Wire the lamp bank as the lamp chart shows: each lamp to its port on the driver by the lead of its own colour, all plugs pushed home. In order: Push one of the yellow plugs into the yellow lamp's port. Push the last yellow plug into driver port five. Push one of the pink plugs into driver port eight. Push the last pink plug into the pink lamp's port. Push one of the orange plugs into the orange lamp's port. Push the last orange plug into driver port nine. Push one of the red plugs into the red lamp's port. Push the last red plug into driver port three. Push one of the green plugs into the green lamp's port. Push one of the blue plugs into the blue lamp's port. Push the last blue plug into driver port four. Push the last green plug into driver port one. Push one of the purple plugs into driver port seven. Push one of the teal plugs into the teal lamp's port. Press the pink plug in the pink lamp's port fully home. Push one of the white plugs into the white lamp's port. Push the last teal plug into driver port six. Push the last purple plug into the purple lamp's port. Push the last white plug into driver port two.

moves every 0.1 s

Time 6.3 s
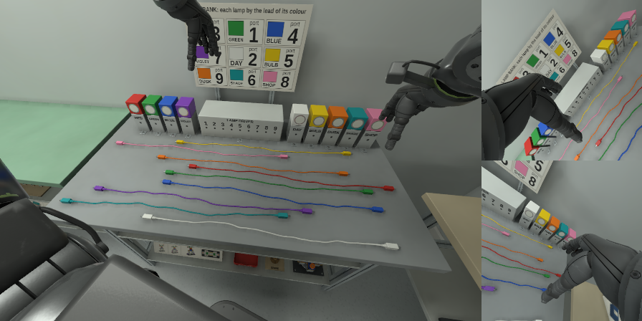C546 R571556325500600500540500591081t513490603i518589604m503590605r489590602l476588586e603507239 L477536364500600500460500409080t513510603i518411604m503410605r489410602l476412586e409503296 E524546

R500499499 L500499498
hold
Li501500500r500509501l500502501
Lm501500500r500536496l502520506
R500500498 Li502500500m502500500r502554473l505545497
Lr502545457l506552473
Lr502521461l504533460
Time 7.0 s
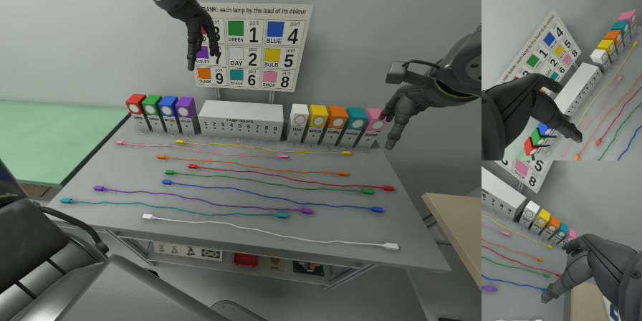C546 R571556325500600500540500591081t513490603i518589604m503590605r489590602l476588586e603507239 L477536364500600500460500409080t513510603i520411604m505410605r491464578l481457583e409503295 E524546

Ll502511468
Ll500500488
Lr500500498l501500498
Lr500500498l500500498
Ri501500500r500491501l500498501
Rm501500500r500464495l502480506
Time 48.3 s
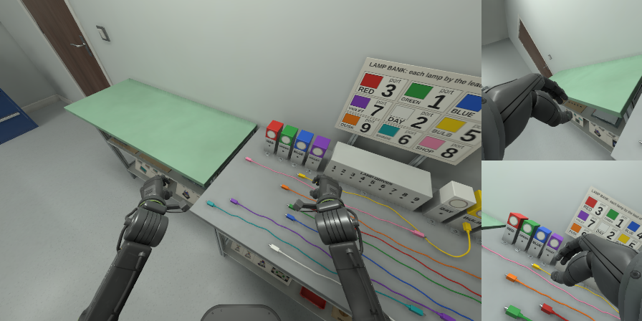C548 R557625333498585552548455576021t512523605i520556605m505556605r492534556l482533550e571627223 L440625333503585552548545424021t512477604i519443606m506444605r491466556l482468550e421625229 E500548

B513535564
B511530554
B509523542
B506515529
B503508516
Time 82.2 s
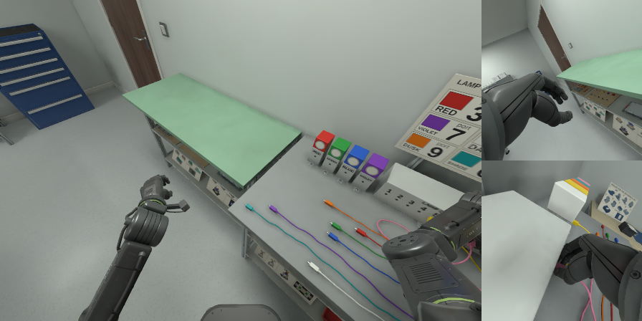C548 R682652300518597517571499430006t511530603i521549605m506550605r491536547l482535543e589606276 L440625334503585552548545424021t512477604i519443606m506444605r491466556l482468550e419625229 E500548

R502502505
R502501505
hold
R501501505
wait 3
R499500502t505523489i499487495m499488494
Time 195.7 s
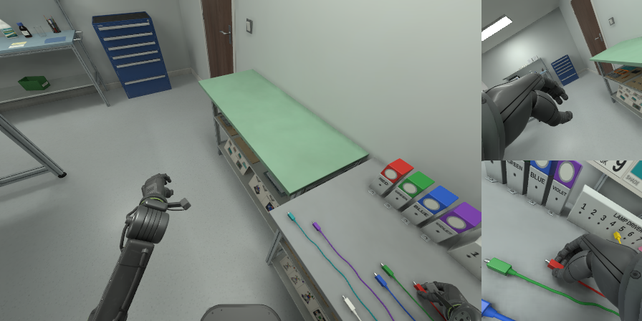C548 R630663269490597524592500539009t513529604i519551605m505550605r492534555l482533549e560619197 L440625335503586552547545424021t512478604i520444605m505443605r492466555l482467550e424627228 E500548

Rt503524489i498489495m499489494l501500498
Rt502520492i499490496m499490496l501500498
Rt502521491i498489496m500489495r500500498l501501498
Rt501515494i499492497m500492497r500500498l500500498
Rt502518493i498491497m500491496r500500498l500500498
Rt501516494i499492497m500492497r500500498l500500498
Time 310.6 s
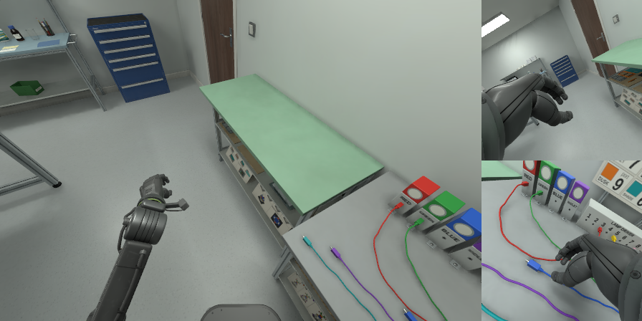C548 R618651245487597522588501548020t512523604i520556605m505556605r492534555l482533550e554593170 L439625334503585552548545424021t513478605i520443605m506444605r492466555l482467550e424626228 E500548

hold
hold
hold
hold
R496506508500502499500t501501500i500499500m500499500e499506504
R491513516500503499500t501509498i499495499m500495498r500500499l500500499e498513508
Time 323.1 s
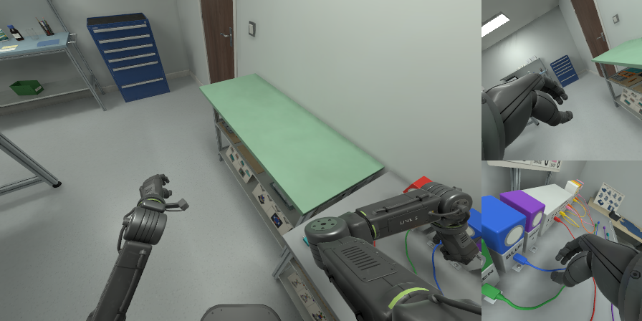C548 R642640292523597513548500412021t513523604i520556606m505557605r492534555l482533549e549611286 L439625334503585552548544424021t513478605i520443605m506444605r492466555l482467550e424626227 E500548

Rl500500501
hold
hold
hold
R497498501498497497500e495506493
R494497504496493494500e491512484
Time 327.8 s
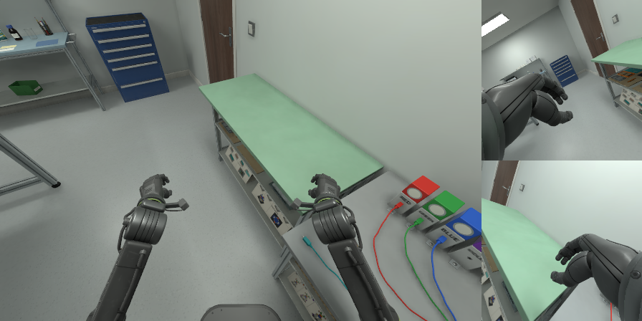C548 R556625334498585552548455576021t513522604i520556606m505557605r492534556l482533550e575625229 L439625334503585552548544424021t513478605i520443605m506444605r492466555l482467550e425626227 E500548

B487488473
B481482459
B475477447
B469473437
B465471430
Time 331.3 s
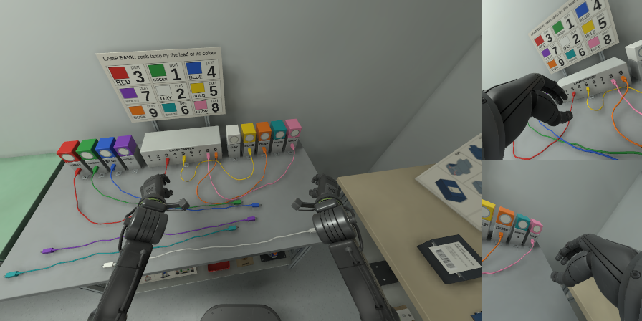C548 R557625334498585552548455576021t513522604i520556606m505557605r492534556l482533550e573625230 L440625334503585552548544424021t513478605i520443605m506444605r492466555l482467550e422627225 E500548

B511453428
B510452426
B509454426
B509456430
B509460438
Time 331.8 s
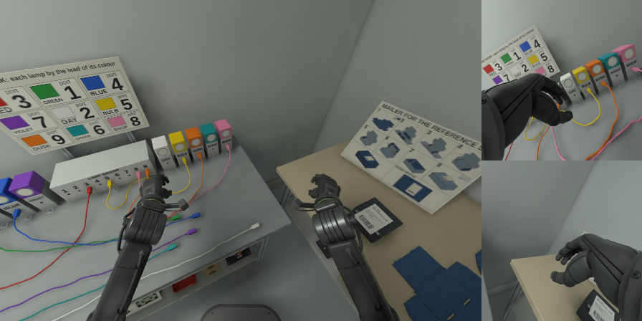C548 R556625334498585552548455576021t513522604i520556606m505557605r492534556l482533550e572625229 L439625333503585552548545424021t513478605i520443605m506444605r492466555l482467550e421626224 E500548

B508467448
B506475460
B504483473
B502492488
hold
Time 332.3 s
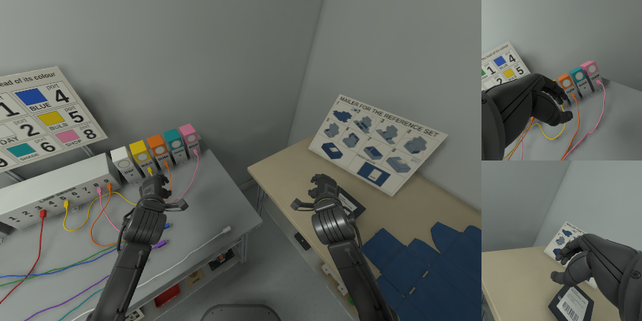C548 R555625334498585552548455576021t513522604i520556606m505557605r492534556l482533550e574626228 L439624334503585552548545424021t513478605i520443605m506444605r492466555l482467550e423626227 E500548

hold
hold
R501500500
hold
hold
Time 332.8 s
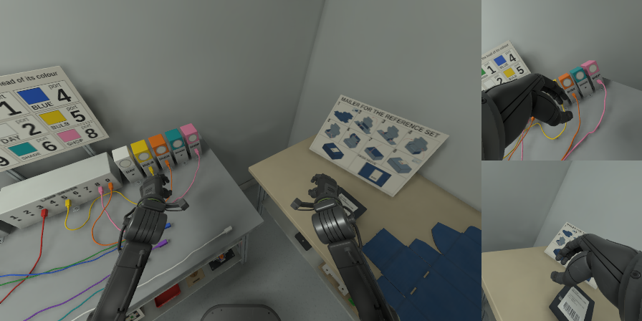C548 R556625334498585552548455575021t513522604i520556606m505557605r492534556l482533550e575626229 L439625334503585552548544424021t513478605i520443605m506444605r492466555l482467550e424626227 E500548

hold
hold
L493506493496502498500
L487513486491503496500
L479521478486505494500
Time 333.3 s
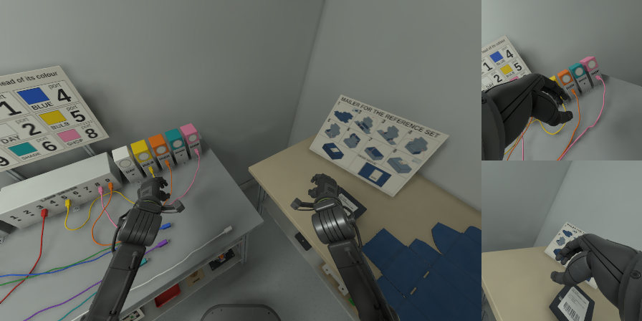C548 R556625334498585552548455576021t513522604i520556606m505557605r492534556l482533550e575626229 L437627331506588547547539421021t513478605i520443605m506444605r492466555l482467550e422626226 E500548

L473526473482507493500
L469530470480508492500
L469532469479508492500
L471535470480507492500
L474536474482506493500
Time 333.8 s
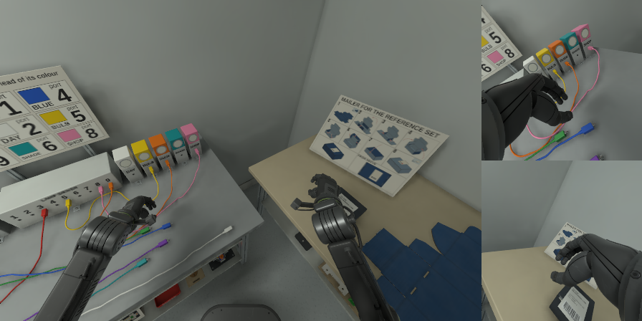C548 R556625334498585552548455575021t513522604i520556606m505557605r492534556l482533550e575626229 L426641319520596520541510409021t513478605i520443605m506444605r492466555l482467550e406617218 E500548

L482534481487505495500
L489528489492503497500
L496520495
L499513498
hold
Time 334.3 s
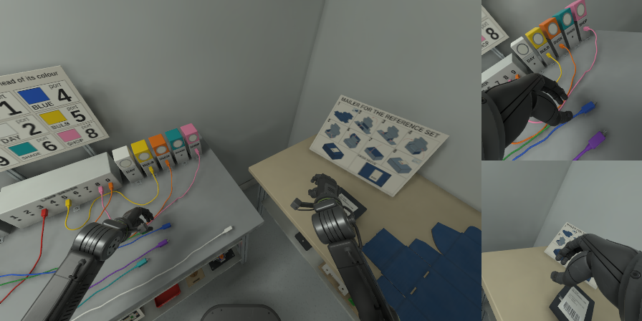C548 R556625334498585552548455575021t513522604i520556606m505557605r492534556l482533550e575626229 L422651315524596510538500407021t513478605i520443605m506444605r492466555l482467550e402613215 E500548

hold
hold
hold
L507506501500498500500
L515513503500497500500
L522522505500495500500
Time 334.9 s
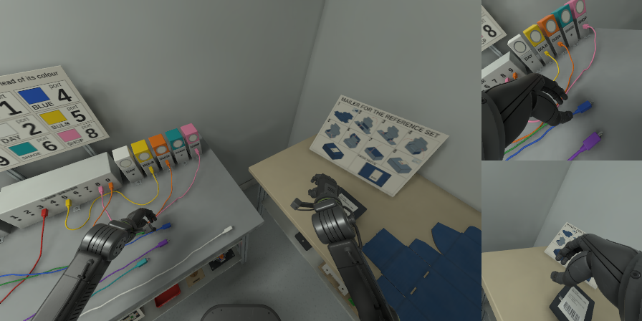C548 R556625334498585552548455575021t513522604i520556606m505557605r492534556l482533550e575626229 L425654316524596510540500408021t513478605i520443605m506444605r492466555l482467550e404615216 E500548

L524526506500495501500
L518525505
L511520502
L504512500
L501506499
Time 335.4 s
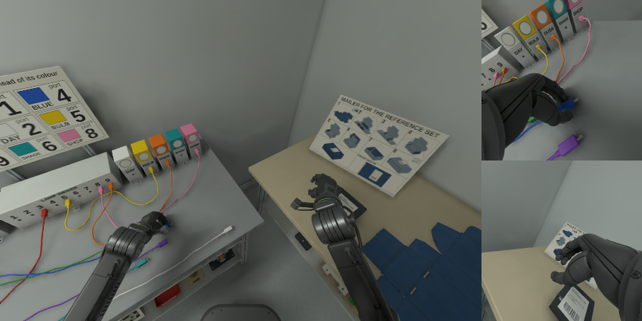C548 R556625334498585552548455575021t513522604i520556606m505557605r492534556l482533550e575626229 L430663317523597511543500410021t513478605i520443605m506444605r492466555l482467550e413620217 E500548

hold
hold
Lt500497500i500502500m500503500
Lt500495500i500504500m500505500
Lt500495500
Lt500495500i500504500m500505500
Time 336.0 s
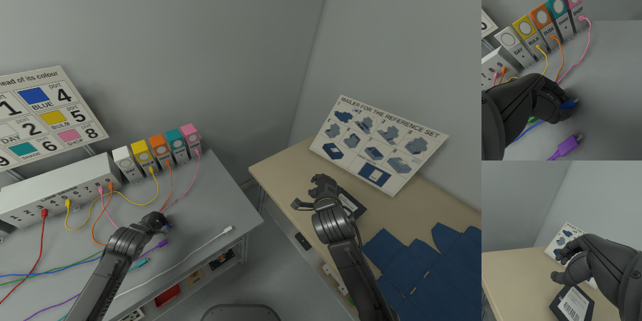C548 R556625334498585552548455575021t513522604i520556606m505557605r492534556l482533550e575626229 L430663317523597511543500410013t513473605i520447605m506448605r492466555l482467550e413620217 E500548

Lt500495500i500504500m500504500
Lt500500499i500504500m499500500
Lt500500499
Lt501489497i499503499m499504499l500500499
Lt502479493i499506497m500509497r500500498l500500498
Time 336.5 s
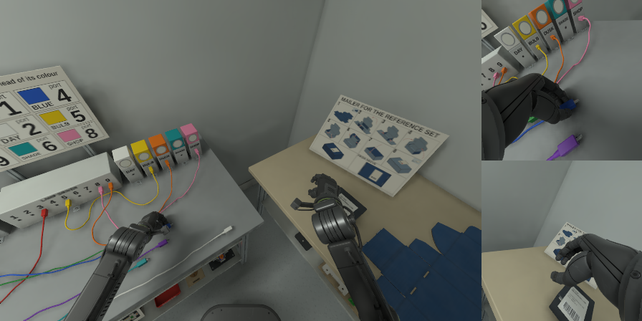C548 R556625334498585552548455575021t513522604i520556606m505557605r492534556l482533550e575626229 L430663317523597511543500410009t513472604i520450605m505450605r492466555l482467550e413620217 E500548

Lt503473489i498510496m500512495
Lt503476489i498512495r500500497l501500498
Lm499512494l501499498
Lr500500498
Lt502477490r500500498l500500498
hold
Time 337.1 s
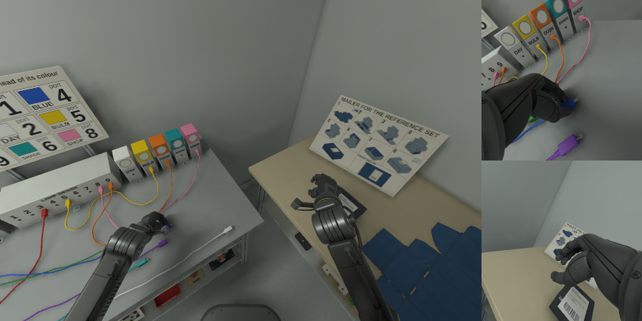C548 R556625334498585552548455575021t513522604i520556606m505557605r492534556l482533550e575626229 L430663317523597511543500410007t513470604i519450605m507450605r492466551l483466546e413620217 E500548

Lr500500498l500500498
hold
L501494499r500500498l500499498
L500482499e493497502
L496468501501498500500t501480492i499510497m498511496r500499498e490496504
L488460504501494501500t501484494i499508497m498509496l500499499
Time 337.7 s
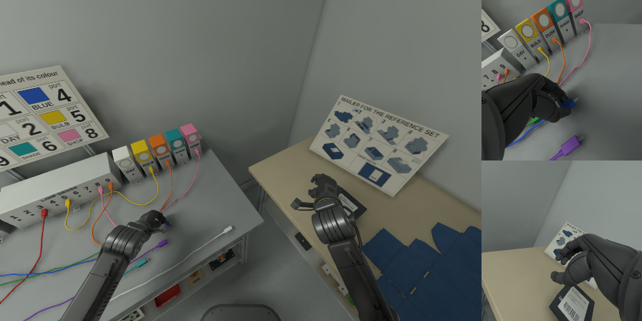C548 R556625334498585552548455575021t513522604i520556606m505557605r492534556l482533550e575626229 L430658317523597511544500410007t513470604i520450605m506450605r492466548l482466543e411620218 E500548

L477463509503489502500
L465474513504483503500t501481492i498509496m499510495r499499499
L456485517505479504500t502479491i498510496m499511495
L452493518506477504500t502476490i498511496m499512494r499499500
L450496517506476505500m500512494r500499500
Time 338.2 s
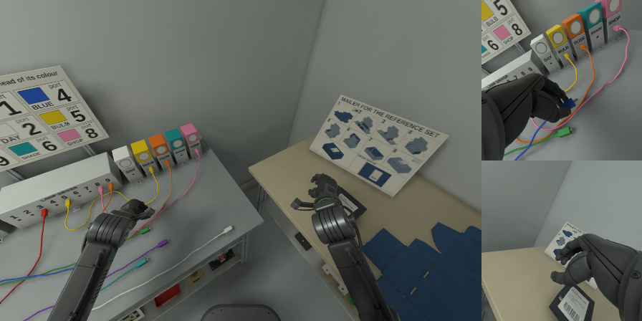C548 R556625334498585552548455575021t513522604i520556606m505557605r492534556l482533550e575626229 L416648323516597521563507422007t513470604i519450605m504450605r491465547l482465543e412621222 E500548

L449498514505475505500t502477490e511507515
L449498510505475505500i499512495e510506516
L449499506504475505500e509506516
L449500502503474505500e509506516
L449500499502474504500
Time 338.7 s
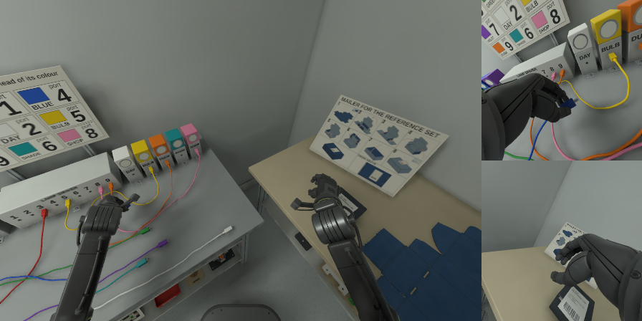C548 R556625334498585552548455575021t513522604i520556606m505557605r492534556l482533550e575626229 L394647328501595530585515449007t513470604i520450605m506450605r492464547l482465543e416624228 E500548

L450500495502474503500
L452499492501474503500
L454499489501474502500
L456499486500474501500e518507524
L457500484500474499500e525508529
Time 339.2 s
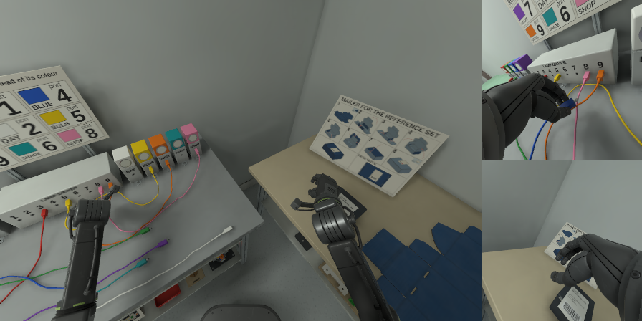C548 R556625334498585552548455575021t513522604i520556606m505557605r492534556l482533550e575626229 L374647325487595529597518483007t513470604i520450605m506450605r492464547l482465543e419625235 E500548

L460501482500474497500e522506530
L462501483500474497500e516502532
L463501483500475496500e512499534
L463501486501475495500e505495536
L464501488501475494500e500492539
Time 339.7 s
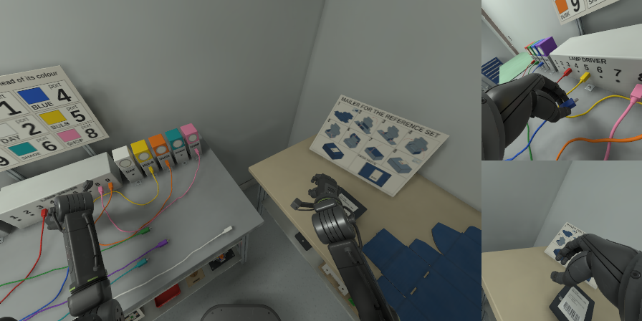C548 R556625334498585552548455575021t513522604i520556606m505557605r492534556l482533550e575626229 L357648319483595525598512518007t513470604i520450605m506450605r492464547l482465543e426626248 E500548

L464501491502475493500e498488543
L465501493502476493500e497485546
L469501495502479493500e496483543
L476501496502483494500e494484535
L484500497501488496500e495488524
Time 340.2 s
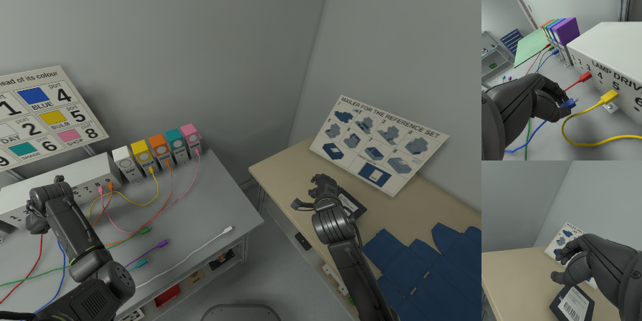C548 R556625334498585552548455576021t513522604i520556606m505557605r492534556l482533550e575626228 L344649316486596523587501548007t513470604i520450605m506450605r492464547l482465543e425621265 E500548

hold
L497499498t501480492i498509497m498511495
Lt501484494i499507498m499509496
hold
hold
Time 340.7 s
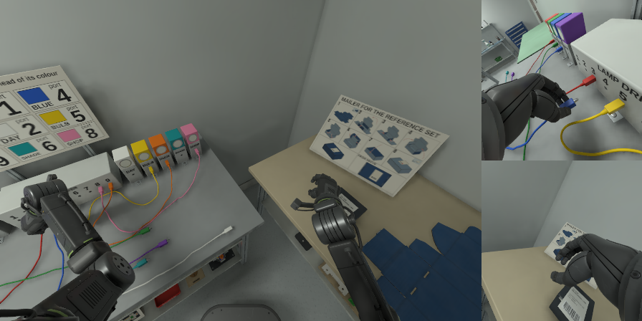C548 R556625334498585552548455575021t513522604i520556606m505557605r492534556l482533550e575626228 L341649315486597522584500554008t513470604i520450605m506450605r492464547l482465543e424619268 E500548

hold
hold
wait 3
L495504507e499494510
L490508515501500501500e497489519
L486509521e495483526
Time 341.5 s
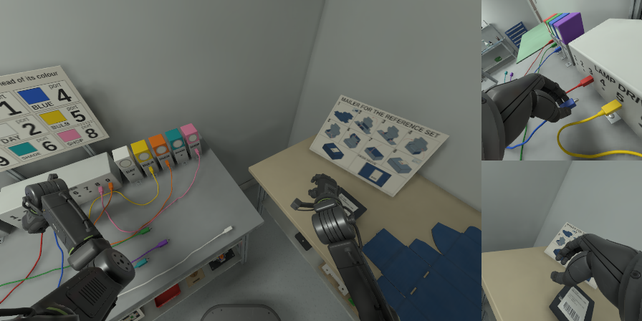C548 R556625334498585552548455575021t513522604i520556606m505557605r492534556l482533550e575626229 L340650318486596522585500553008t513471604i520450605m506450605r492464547l482465543e423618271 E500548

L485508523t501481492i498508497m498510495e492481527
L487505521t501479491i498510496m498511494e490481523
L489502518t502476490i498511496m499512494
L492500513
L495499509m500512494
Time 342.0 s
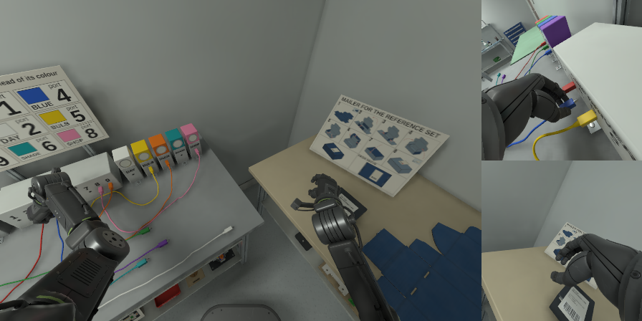C548 R556625334498585552548455575021t513522604i520556606m505557605r492534556l482533550e575626228 L335652326486596523584500554007t513470604i520450605m506450605r492464547l482465543e419610279 E500548

L496499506501500500500t502480492i498509497m499511495
L498499505t501484494i498507498m499509496
L498499504
L499499503i499507497
Lt501482493i499508497
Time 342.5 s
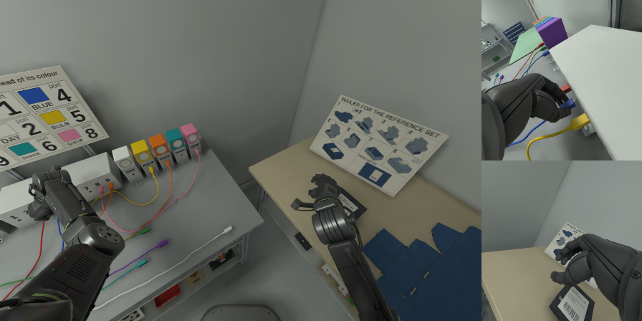C548 R556625334498585552548455575021t513522604i520556606m505557605r492534556l482533550e575626229 L333653328486596523584500554008t512471604i519450605m506450605r492464547l482465543e417608281 E500548

L500499502t502480492i499509497m499511495
Lt503477490i499510496m499512494
L500499501i499511496
Lt503477490
hold
